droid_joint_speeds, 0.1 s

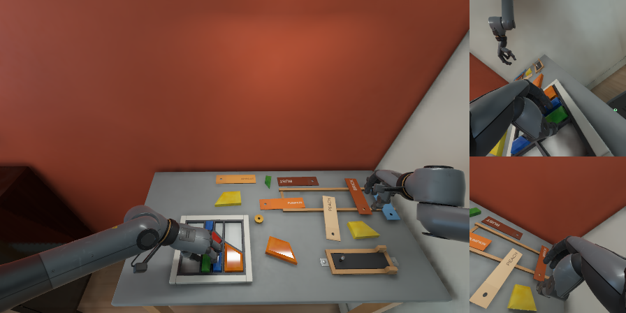R joints 85 100 -124 122 27 -33 92, 520 -380 154, 0 0 -100, 98 -18 0, 37, tips 17 20 123, 26 73 124, 6 73 124, -13 40 67. L joints 10 63 -47 125 80 -42 -48, 369 103 38, 2 -17 -99, -6 98 -17, 28, tips 17 -24 124, 26 -69 125, 6 -69 125, -13 -41 60. Torso joints 724. Base. Camera 132 4 682, 71 4 -70, 5 -100 0

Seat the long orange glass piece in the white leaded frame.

[0.00, 0.00, 0.00, 0.00, 0.00, 0.00, 0.00, 0.62, 0.000, 0.000, 0.000, 0.000, 0.000, 0.000, 0.000, 0.000, 0.000, 0.000, 0.000, 0.000, -0.02, 0.10, 0.09, 0.21, -0.10, 0.00, 0.29, 0.53, 0.000, 0.061, 0.000, 0.001, -0.058, 0.000, 0.000, -0.060, 0.000, 0.002, 0.005, 0.016, 0.000, 0.000, 0.000, 0.00]
